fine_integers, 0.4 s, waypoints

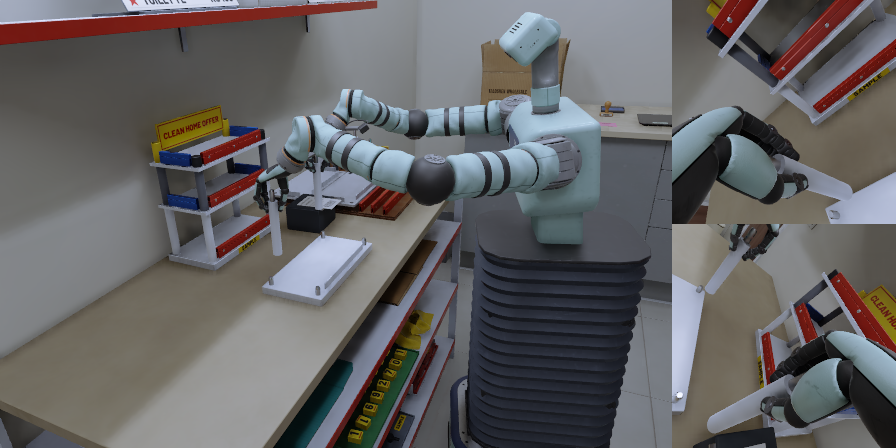R 624 25 1087, 13 8 -99, 77 62 15, 15, tips 13 25 104, 18 51 105, 3 54 105. L 670 287 1077, 2 2 -100, -100 7 -2, 14, tips 13 -24 104, 18 -49 105, 3 -52 106. Base. Camera 305 1327 1507, 19 -90 -40, -98 -19 -5
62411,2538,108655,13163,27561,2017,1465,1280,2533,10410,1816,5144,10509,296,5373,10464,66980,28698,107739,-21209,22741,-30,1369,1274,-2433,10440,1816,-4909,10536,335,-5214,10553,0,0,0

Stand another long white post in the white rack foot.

60499,8242,105281,11751,28330,1881,2,1367,3825,9996,1690,4322,10200,339,4951,10322,67652,33823,105276,-21837,21917,-24,0,1378,-3833,10034,1750,-4308,10332,354,-4445,10206,-1,18,4
